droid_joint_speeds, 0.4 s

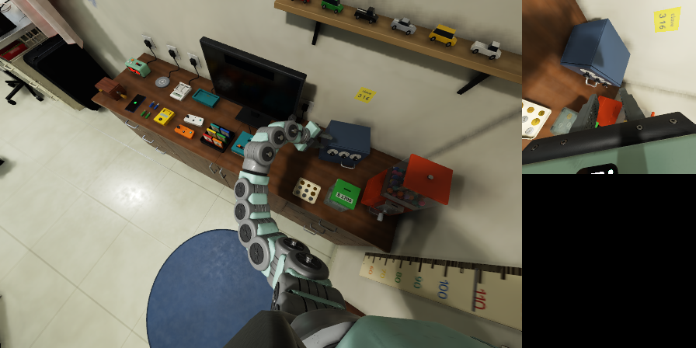R joints 55 9 -24 22 -94 -28 -51, 395 -511 291, -36 -73 -58, -1 -62 78, 40. Torso joints 443. Base. Camera 263 -36 945, 28 -23 -93, -64 -76 0

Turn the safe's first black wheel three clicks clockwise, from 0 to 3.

[-0.27, -0.07, 0.26, 0.02, -0.17, 0.10, 0.51, 0.64, 0.000, 0.000, 0.000, 0.000]
